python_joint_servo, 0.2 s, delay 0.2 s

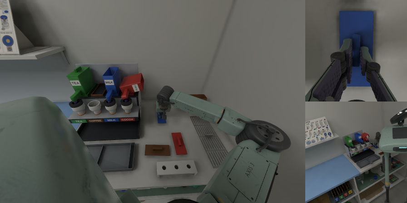R joints 17 95 -87 113 -102 78 -125, 641 351 35, 27 25 -93, 68 -73 0, 11. Torso joints 605. Base. Head 42 38. Camera 220 58 547, 59 53 -62, 67 -74 0
arm.servo_j([0.301, 1.651, -1.517, 1.981, -1.787, 1.365, -2.178])
arm.gripper.move(0.011)
torso.move(0.605)
base.move(0.000, 0.000, 0.000)
head.move(0.732, 0.663)

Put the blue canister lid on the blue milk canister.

arm.servo_j([0.295, 1.683, -1.477, 1.970, -1.743, 1.388, -2.185])
arm.gripper.move(0.000)
